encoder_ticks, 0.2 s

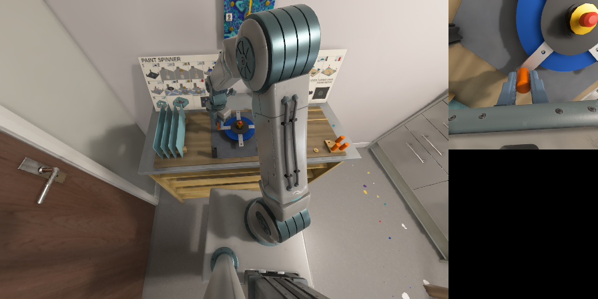R joints -28 25 -2 112 1 43 64, 478 203 88, 1 0 -100, -63 -78 0, 19. Torso joints 515. Base. Camera -9 153 661, 51 3 -86, 5 -100 0
1729,2338,2022,3318,2057,2533,2780,19,515,0,0,2048

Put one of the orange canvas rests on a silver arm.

1729,2350,2022,3320,2058,2520,2780,10,515,0,0,2048
